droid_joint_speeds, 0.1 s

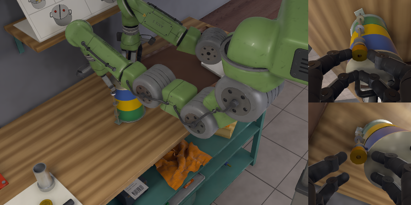R joints -13 32 38 48 118 151 21, 634 -69 190, 7 2 -100, -34 94 0, 34, tips 19 -25 146, 18 25 146, -18 25 146, -18 -25 147. L joints -7 38 41 30 135 154 -80, 615 55 195, -16 -30 -94, 87 -49 1, 17, tips 18 16 146, 18 -17 145, -18 -5 145, -18 4 145. Torso joints 747. Base. Camera -103 784 997, 45 -59 -67, -83 -56 -6

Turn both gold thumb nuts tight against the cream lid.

[0.00, -0.08, 0.29, -0.21, 0.05, 0.03, -0.86, 0.68, 0.000, 0.000, 0.000, 0.000, 0.000, 0.000, 0.000, 0.000, 0.000, 0.000, 0.000, 0.000, 0.00, -0.01, 0.02, 0.00, -0.01, 0.01, -0.01, 0.98, 0.000, 0.000, 0.000, 0.000, 0.000, 0.010, 0.000, 0.000, 0.000, 0.000, 0.000, 0.000, 0.000, 0.000, 0.000, 0.00]
